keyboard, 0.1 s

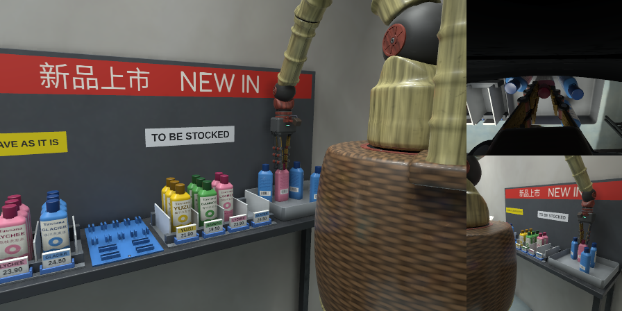R 192 222 1189, 0 100 0, 86 0 51, 25. Base. Camera 368, 0 16 99, 100 0 0

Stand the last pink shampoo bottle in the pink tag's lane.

> r9 x7
